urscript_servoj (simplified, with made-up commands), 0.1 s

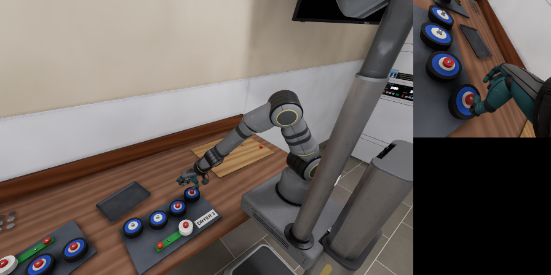R joints -75 27 -29 123 -47 -5 63, 363 325 904, 1 0 -100, 79 61 1, 23, tips 13 15 91, 13 64 92, 6 37 59. Torso joints 586. Base. Camera -183 633 1540, 69 -51 -51, -58 -81 3
servoj([-1.3019, 0.4700, -0.5038, 2.1414, -0.8202, -0.0832, 1.1032])
rq_move(181)
set_thumb([0.013, 0.015, 0.091])
set_index([0.013, 0.064, 0.092])
set_middle([0.006, 0.037, 0.059])
set_torso([0.586])
set_base([0.000, 0.000, 0.0000])

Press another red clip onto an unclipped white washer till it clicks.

servoj([-1.1744, 0.4352, -0.5491, 2.2213, -0.8583, -0.1617, 1.0544])
rq_move(183)
set_thumb([0.013, 0.015, 0.090])
set_index([0.013, 0.063, 0.091])
set_middle([0.006, 0.037, 0.062])
